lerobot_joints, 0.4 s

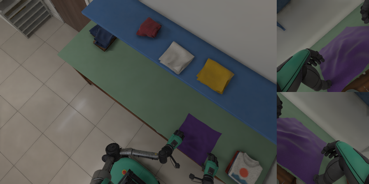R joints 27 46 -20 116 23 -54 31, 597 -229 35, 37 5 -93, 92 12 37, 65, tips 15 4 124, 21 85 125, 4 85 126, -12 84 121, -28 87 109. L joints 49 20 -53 106 -2 -71 51, 597 -2 29, 37 -6 -93, -92 14 -37, 59, tips 15 -11 125, 21 -84 125, 4 -85 125, -13 -85 122, -28 -87 109. Torso joints 168. Base. Camera 437 227 1219, 21 17 -96, 60 -80 0
{"right_j1.pos": 27.3, "right_j2.pos": 45.9, "right_j3.pos": -20.1, "right_j4.pos": 115.9, "right_j5.pos": 23.2, "right_j6.pos": -54.1, "right_j7.pos": 31.1, "right_grip.pos": 68, "right_thumb_x.pos": 14.8, "right_thumb_y.pos": 4.1, "right_thumb_z.pos": 123.7, "right_index_x.pos": 21.2, "right_index_y.pos": 84.5, "right_index_z.pos": 125.3, "right_middle_x.pos": 4.4, "right_middle_y.pos": 84.6, "right_middle_z.pos": 125.6, "right_ring_x.pos": -12.2, "right_ring_y.pos": 84.5, "right_ring_z.pos": 121.4, "right_little_x.pos": -27.7, "right_little_y.pos": 87.0, "right_little_z.pos": 109.3, "left_j1.pos": 49.0, "left_j2.pos": 20.5, "left_j3.pos": -52.6, "left_j4.pos": 106.1, "left_j5.pos": -2.0, "left_j6.pos": -70.6, "left_j7.pos": 50.9, "left_grip.pos": 61, "left_thumb_x.pos": 15.0, "left_thumb_y.pos": -10.9, "left_thumb_z.pos": 124.7, "left_index_x.pos": 21.0, "left_index_y.pos": -84.0, "left_index_z.pos": 125.4, "left_middle_x.pos": 3.8, "left_middle_y.pos": -84.9, "left_middle_z.pos": 125.3, "left_ring_x.pos": -12.8, "left_ring_y.pos": -85.1, "left_ring_z.pos": 121.7, "left_little_x.pos": -27.6, "left_little_y.pos": -86.6, "left_little_z.pos": 108.8, "t1.pos": 168.1, "forward.pos": 0.0, "left.pos": 0.0, "turn_left.pos": 0.0}

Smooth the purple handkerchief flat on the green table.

{"right_j1.pos": 29.7, "right_j2.pos": 44.6, "right_j3.pos": -21.5, "right_j4.pos": 113.1, "right_j5.pos": 23.4, "right_j6.pos": -53.4, "right_j7.pos": 29.5, "right_grip.pos": 63, "right_thumb_x.pos": 14.8, "right_thumb_y.pos": 9.1, "right_thumb_z.pos": 124.7, "right_index_x.pos": 20.5, "right_index_y.pos": 84.7, "right_index_z.pos": 125.9, "right_middle_x.pos": 4.4, "right_middle_y.pos": 84.4, "right_middle_z.pos": 125.6, "right_ring_x.pos": -12.2, "right_ring_y.pos": 84.6, "right_ring_z.pos": 121.4, "right_little_x.pos": -27.6, "right_little_y.pos": 87.0, "right_little_z.pos": 109.3, "left_j1.pos": 48.9, "left_j2.pos": 20.5, "left_j3.pos": -52.7, "left_j4.pos": 106.0, "left_j5.pos": -2.1, "left_j6.pos": -70.4, "left_j7.pos": 51.0, "left_grip.pos": 67, "left_thumb_x.pos": 16.0, "left_thumb_y.pos": -5.1, "left_thumb_z.pos": 123.7, "left_index_x.pos": 20.9, "left_index_y.pos": -83.4, "left_index_z.pos": 125.2, "left_middle_x.pos": 3.8, "left_middle_y.pos": -84.7, "left_middle_z.pos": 125.4, "left_ring_x.pos": -12.8, "left_ring_y.pos": -84.5, "left_ring_z.pos": 121.7, "left_little_x.pos": -27.4, "left_little_y.pos": -85.8, "left_little_z.pos": 108.9, "t1.pos": 168.0, "forward.pos": -0.1, "left.pos": 0.0, "turn_left.pos": 0.0}
